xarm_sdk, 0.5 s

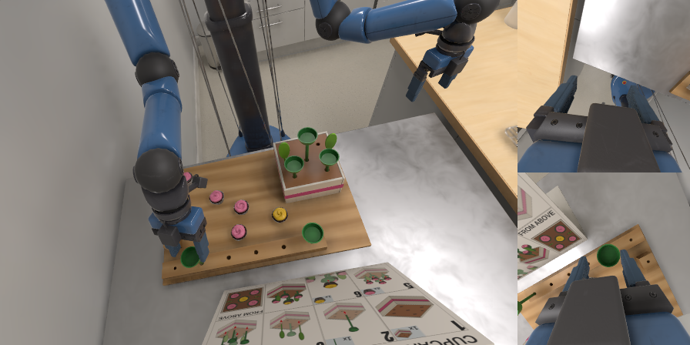R 698 -178 158, 37 -13 -92, -34 -94 0, 60. L 376 512 147, 0 0 -100, 21 -98 0, 94. Base. Camera 860 34 697, -52 -5 -86, 15 98 -15
right.set_servo_cartesian([698.1, -178.3, 157.8, -179.9, -23.4, -19.7])
right.set_gripper_position(540)
left.set_servo_cartesian([375.9, 512.3, 146.9, -179.9, 0.0, 11.8])
left.set_gripper_position(850)
base.move(0.0, 0.0, 0.0)

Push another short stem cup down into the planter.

right.set_servo_cartesian([703.4, -186.7, 155.4, -179.9, -24.1, -20.3])
left.set_servo_cartesian([375.9, 512.5, 146.7, -179.9, 0.0, 11.8])
base.move(0.1, 0.0, 0.0)
